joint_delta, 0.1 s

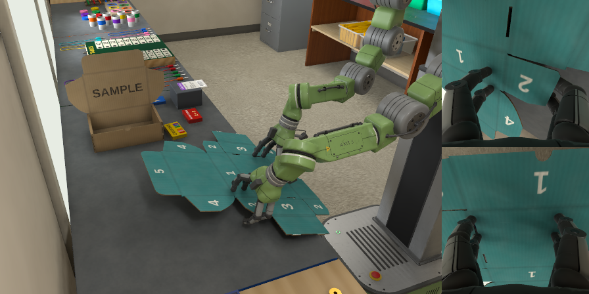R joints -20 -6 43 65 24 -99 -40, 562 -51 773, 35 1 -94, 0 100 0, 126, tips 18 -75 146, 18 74 146, -18 75 146, -18 -74 147. L joints 5 42 9 39 55 -89 -67, 727 132 811, 30 -44 -84, -1 88 -47, 80, tips 19 48 147, 18 -48 147, -18 -48 147, -18 48 147. Torso joints 677. Base. Camera 1080 884 1534, -29 -79 -55, -94 35 0

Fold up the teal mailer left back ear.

R505507498490510494498492t500503501i500498501m500499501r500499500 L497497503503497498505499t500499500i500503500m500502500r500498500 B500500500
